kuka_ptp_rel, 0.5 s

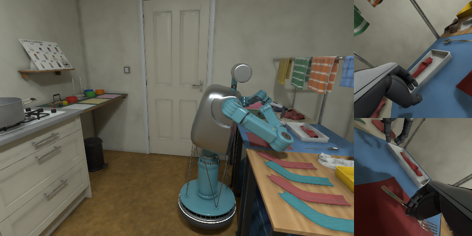R joints 76 20 -69 132 29 -106 70, 462 -16 827, 8 2 -100, 96 28 8, 2, tips 15 39 125, 21 56 126, 4 56 125. L joints 71 54 -47 140 38 -93 62, 520 202 892, 24 -2 -97, -97 6 -24, 21, tips 15 -29 124, 21 -64 126, 4 -65 125. Torso joints 149. Base. Camera 3 -1363 1322, -18 94 -29, 98 18 0

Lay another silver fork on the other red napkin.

R: PTP_REL {A1 7.89, A2 -5.28, A3 -12.21, A4 -0.21, A5 0.70, A6 -8.67, A7 23.03}
R: GRIP(0.0)
L: GRIP(20.5)
